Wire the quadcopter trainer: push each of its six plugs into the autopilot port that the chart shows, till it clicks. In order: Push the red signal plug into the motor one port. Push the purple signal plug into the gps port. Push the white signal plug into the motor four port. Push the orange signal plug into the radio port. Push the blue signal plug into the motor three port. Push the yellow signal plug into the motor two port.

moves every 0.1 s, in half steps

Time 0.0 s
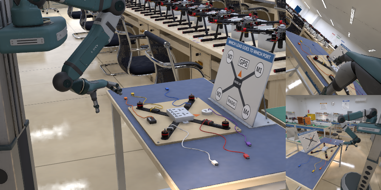C517 R456647702536588530574453548096t515488623i521606624m504606625e468551706

hold
B500500503
B500500511
B500500522
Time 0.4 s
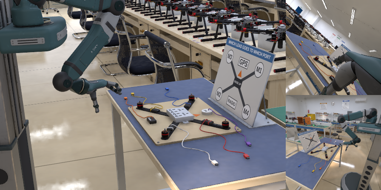C517 R455647703536588531573453550096t515488623i521606624m504606625e468551707

B500500533
B500500543
B500500551
R498500501 B500500559
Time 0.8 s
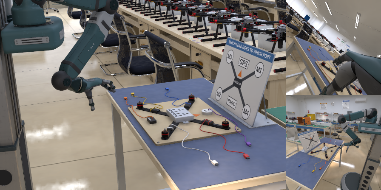C517 R448647712531588536566453559096t515488623i521606624m504606625e461551716

B500500566
B500500572
B500500576
R500500500500500500500 B500500579
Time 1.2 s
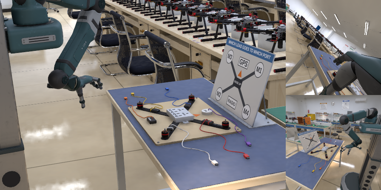C517 R434647725522588542551453572096t515488623i521606624m504606625e447551731

B500500579
B500500579
B500500577
B500500574
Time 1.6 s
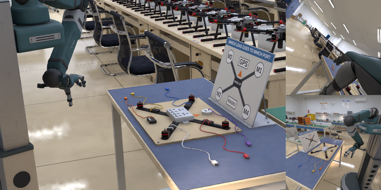C517 R419647733513588545535453581096t515488623i521606624m504606625e428551743

B500500569
B500500562
B500500555
B500500546
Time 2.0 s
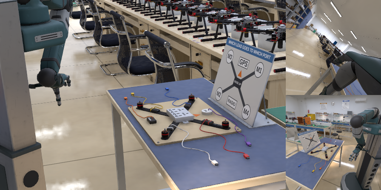C517 R403647739504588547517453587096t515488623i521606624m504606625e411551750

B500500537
R502500499 B500500526
B500500515
B502500507
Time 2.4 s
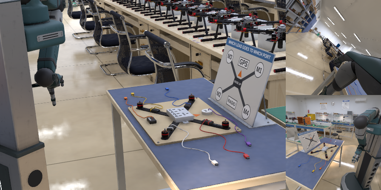C517 R397647739501588547512453587096t515488623i521606624m504606625e403551751

B510500510
B524500520
B538501532
B549502543
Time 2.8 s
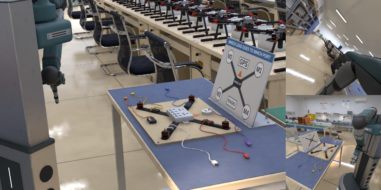C517 R399647747498588547506453588096t515488623i521606624m504606625e403551759

B556502549
B559503550
B558503550
B553502544
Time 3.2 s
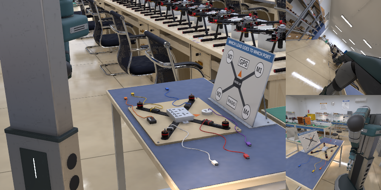C517 R400647770490588546492453588096t515488623i521606624m504606625e402551781

B543501535
B530501526
B514500514
hold
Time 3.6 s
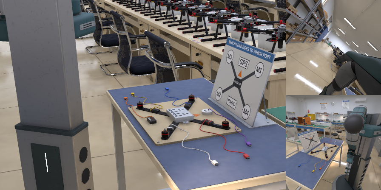C517 R400647780487588545486453587096t515488623i521606624m504606625e401551792

hold
R502498499
hold
hold
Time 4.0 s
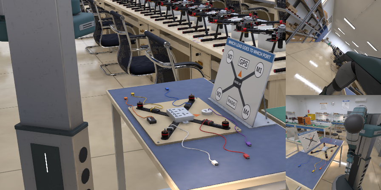C517 R400647779487588545486453587096t515488623i521606624m504606625e401551792

hold
hold
Rm500497500
Ri498500500m500480498
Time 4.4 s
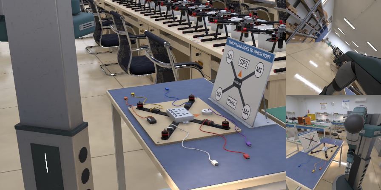C517 R400647779487588545486453587096t515488623i521606624m504605625e401551792

Ri496500500m500453483
Ri495500500m502443459
Rm502459454
Ri498500500m502483466
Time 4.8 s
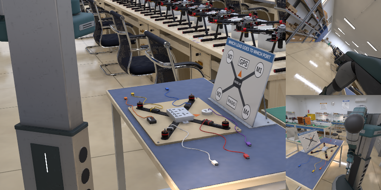C517 R400647779487588546486453587072t515488623i516604624m506545583e401551792

hold
Rm500499495
R500500500500500500500t500502501i499498501
R521498506500508497500t500511501i499489501m500500499
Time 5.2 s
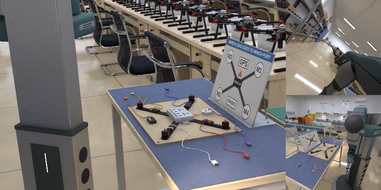C517 R400647779488588546487453587070t515489623i515604624m506543575e401551792

R550498512502518496500t500511501i499489501
R577498516502528493500t500513501i500486497
R592496516502532490500i500488490
R600496509501536489500t500505499i501486483
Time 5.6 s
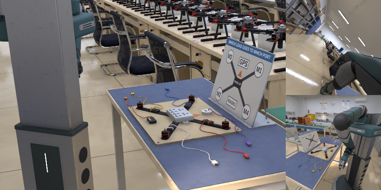C517 R417646782503588548502452588045t515503626i515584619m506544574e418550794

R605496503501536489500i501489486
R605496494499536490500t500504494i501490492
R606496486498538488500t500509487i501490498
R605496476498536488500t501511483i501494499
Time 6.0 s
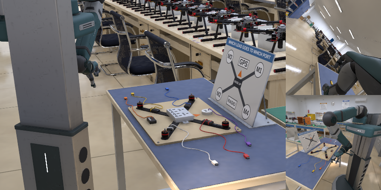C517 R440646780522587544523452585031t516511617i517571608m506544574e444548790

R602496468498536488500t501510486i501494499
R601496461497536487500t501509493
R599496455495536488500t501510497i500497500
R594496446494536490500t500504500i500499500
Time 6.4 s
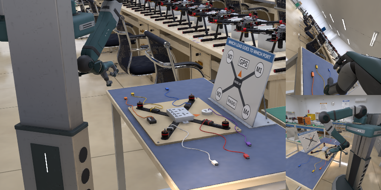C517 R462645771539586533540452578018t517522607i517567607m506544574e467547779

R590498442494536490500t500504498i501495498m500500498
R587498436492534488500t500502500i500499500m501500500
R583496431491534489500t501503500i500500501m500500501
R580498427491534489500t500502500i500499500m500500501
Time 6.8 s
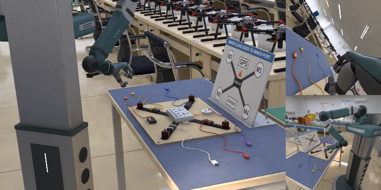C517 R480644757552584516556452568014t517525606i517566608m506543574e485545762

R576498422489534491500t500500501i500501500
R573498419489532491500t500501500i500501500
R569498417489532491500t500501500
R566500414488530492500
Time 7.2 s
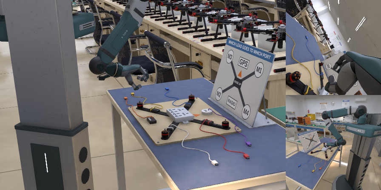C517 R496644739559581497567453557013t517527606i518566608m506543574e497543742

R565500413488530492500
R565500413488528492500
R564500411488526492500
R562500410488526495500
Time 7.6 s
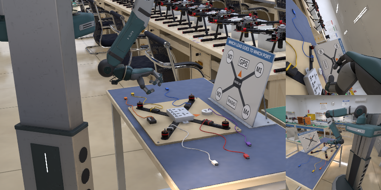C517 R510644720561576478575453547013t517527606i518566608m506543574e502540722

R562502410488524495500
R562502410488522495500
R561502411486520496500
R561502411487520498500
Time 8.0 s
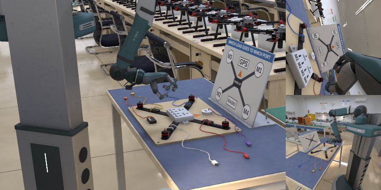C517 R523644700558571461581455538013t517527606i518566608m506543574e503536705

R562500410487518498500
R562502410489516499500
R561502411489516499500
R562502413490514501500
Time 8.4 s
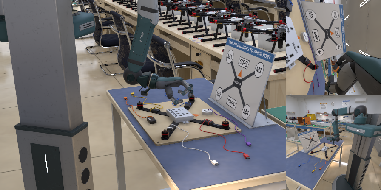C517 R537645680554567448584457532013t517527606i518566608m506543574e502533692

R564502411490514501500
R562502410490512503500
R560502410491512505500
R561502411492510506500
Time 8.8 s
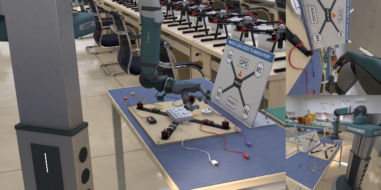C517 R550646661547564439588461527013t517527606i518566608m506543574e499532683

R561504411492508509500
R561504411492508512500
R561504411493506514500
R564504411495506515500
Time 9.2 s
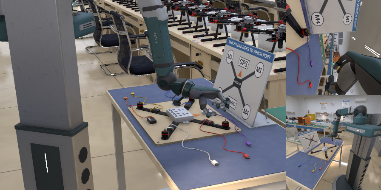C517 R562646643539564434592470525013t517527606i518566608m506543574e496533676

R565504413497504518500
R565506419500502524500
R563506425502500530500
R553504442503498529500
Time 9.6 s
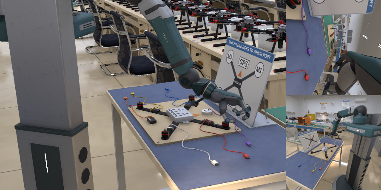C517 R577648623524570432597489523013t517527606i518566608m506543574e494537671

R538502465504498523500
R520502486503498516500
hold
R503500503
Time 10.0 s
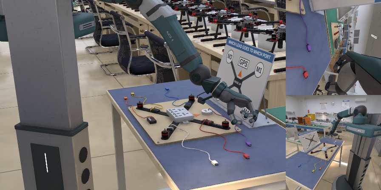C517 R580649619518573434597498524013t517527606i518566608m506543574e493540671

hold
hold
hold
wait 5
R500498500e503496500
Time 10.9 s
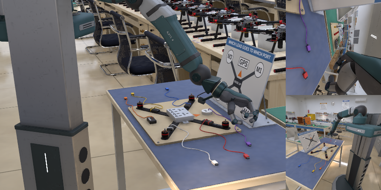C517 R580649620518573434597498524013t517527606i518566608m506543574e493540671

Re502496499
Re503498500
hold
hold
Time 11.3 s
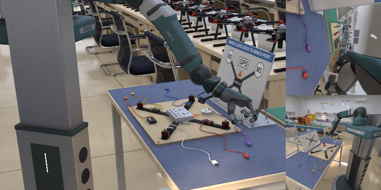C517 R580648620518573434597497524013t517527606i518566608m506543574e494540671

hold
hold
hold
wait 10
R499468498
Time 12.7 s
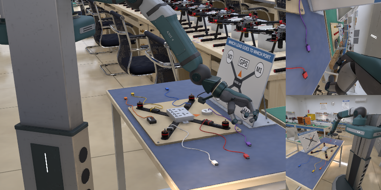C517 R580648620518573434597498524013t517527606i518566608m506543574e494540671

R499434498
R499410496
R496400495
R498396494
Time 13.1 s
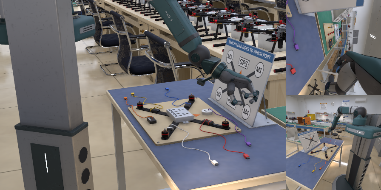C517 R580628619518572434597497524013t517527606i518566608m506543574e493523671

R498396494
R496394493500502500500
R496394493
R498394494
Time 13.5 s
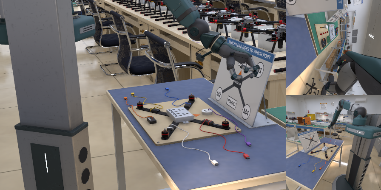C517 R579605618518572433597497523013t517527606i518566608m506543574e488505673

R498396494
R498396494
R496396493
R496396493
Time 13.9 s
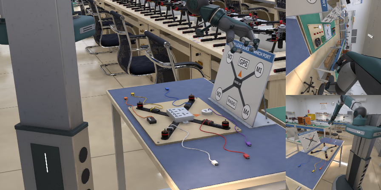C517 R579586617518572433597497523013t517527606i518566608m506543574e482490676

R498396494
R498402494500502500500
R498414494
R497448497
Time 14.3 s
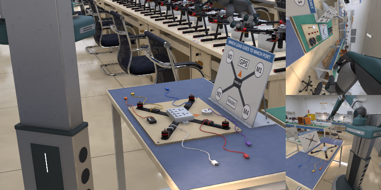C517 R578563616517572433597497522013t517527606i518566608m506543574e475480679

hold
hold
hold
R500500500
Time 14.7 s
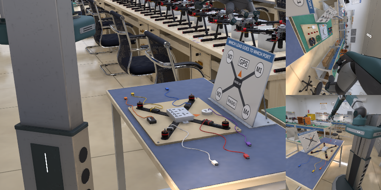C517 R578563616517572433598497522013t517527606i518566608m506543574e474479679

R500502500
R500508500e500510500
R500516500e498518501
R500522500e498524501
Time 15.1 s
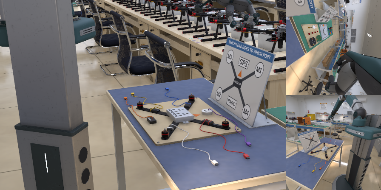C517 R578565616517572433598497522013t517527606i518566608m506543574e475481679

R500528500e500528500
R500534500e500534500
R500542500e500540500
R498546501e500544500
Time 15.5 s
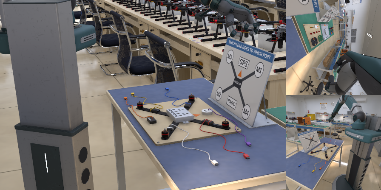C517 R578573616517572433598497522013t517527606i518566608m506543574e475488679

R498552501e502546499
R500550500e502546499
R500546500e502544499
R500542500e500542500
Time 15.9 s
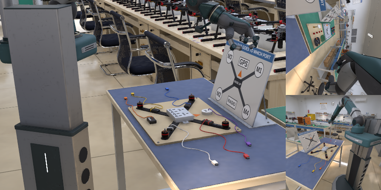C517 R578584616517572433598497522013t517527606i518566608m506543574e475498679

R500540500e500542500
R500540500e500542500
R501540502e500542500
R501542502e500542500
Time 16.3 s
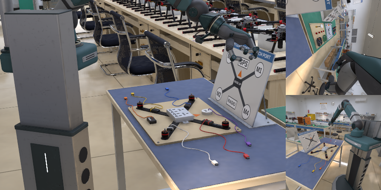C517 R578593616517572433598497522013t517527606i518566608m506543574e475507679

R500540500e500540500
R498538501e500538500
R498538501e500538500
R500538500e500540500
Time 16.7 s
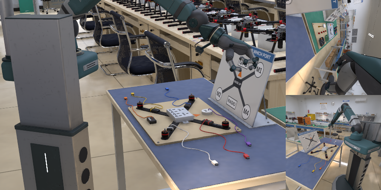C517 R578602616517572433598497522013t517527606i518566608m506543574e475516679

R500542500e500542500
R500542500e500542500
R500540500e500542500
R500542500e500542500
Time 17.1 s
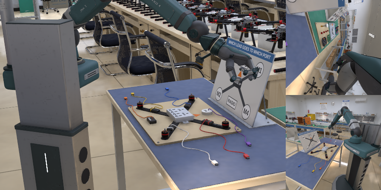C517 R578611616517572433598497522013t517527606i518566608m506543574e475525679

R500542500e500542500
R500542500e500542500
R500540500e498540501
R498542501e500540500
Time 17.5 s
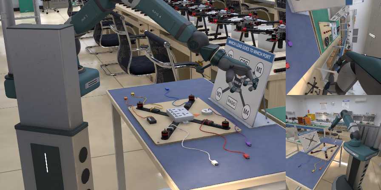C517 R578620616517572433598497522013t517527606i518566608m506543574e475534679

R500540500e500540500
R500538500e500540500
R500538500e498540501
R500540500e500542500
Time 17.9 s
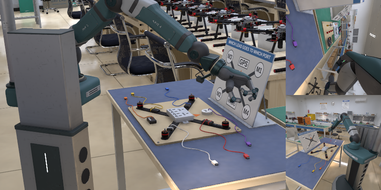C517 R578629616517572433598497522013t517527606i518566608m506543574e475543679

R500542500e500542500
R500544500e500542500
R498544501e500542500
R500540500e500542500
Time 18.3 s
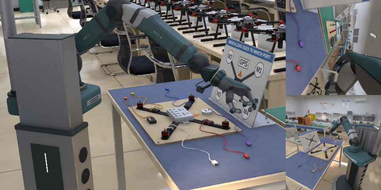C517 R578638616517572433598497522013t517527606i518566608m506543574e475552679

R500540500e500542500
R500540500e500542500
R500542500e500542500
R501542502e500542500
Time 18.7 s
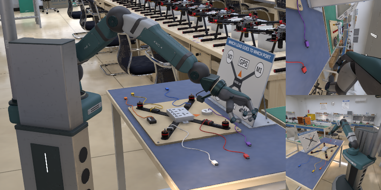C517 R578647616517572433598497522013t517527606i518566608m506543574e475561679

R501542502e500542500
R500540500e500540500
R498538501e500538500
R498536501e498538501
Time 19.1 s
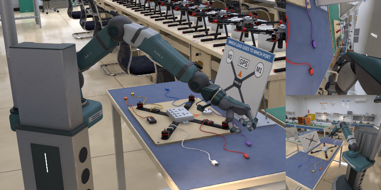C517 R578656616517572433598497522013t517527606i518566608m506543574e475570679

R500532500e497538503
R500528500e497534503
R500520500e498524501
R500514500e500514500
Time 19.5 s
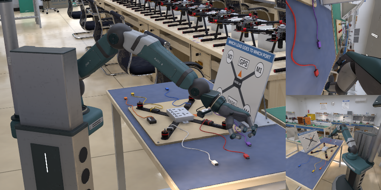C517 R578661616517572433598497522013t517527606i518566608m506543574e474577679

hold
hold
hold
hold
R502520496
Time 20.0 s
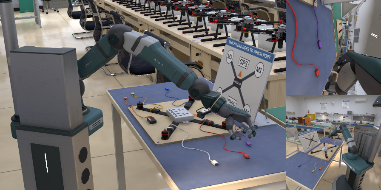C517 R578661616517572433598497522013t517527606i518566608m506543574e475578679

R502540493
R502544490
R501536492
R500520494
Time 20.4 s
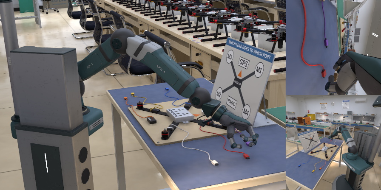C517 R579669614517572433598498522013t517527606i518566608m506543574e477582677

R502506499500500500500
R500500500
hold
R500502500
R502514496
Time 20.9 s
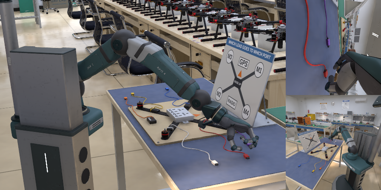C517 R579670614517572433598498521013t517527606i518566608m506543574e478583677

R501528492500502500500
R499534493
R499530498
R498518501
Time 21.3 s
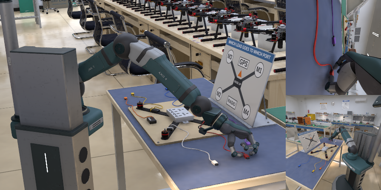C517 R579676613516572433598498521013t517527606i518566608m506543574e480586675

hold
R500508500501500502500
Rt501504501i500495500
hold
hold
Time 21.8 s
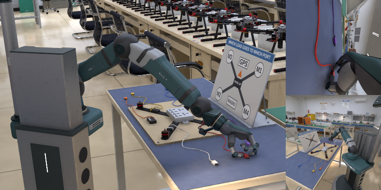C517 R579677613516572433598497521010t516529606i517565608m506543574e480586675

Rt502503500i501495500
Ri501495500
hold
Rt501497500i501495500
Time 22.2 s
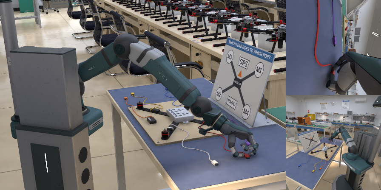C517 R579676613516572433598497521005t517532606i518561608m506543574e480586675

Ri500495500
hold
Ri500495500
Ri501495500
Ri501495500
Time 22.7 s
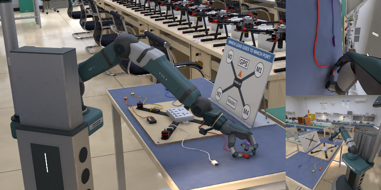C517 R579676613516572433598497521006t517529606i518558608m506543574e480586675

R497510500t500502500i500498499
Rt501505499i501496498m500500498
Rt501508497i501493496m500500497
Rm500500497
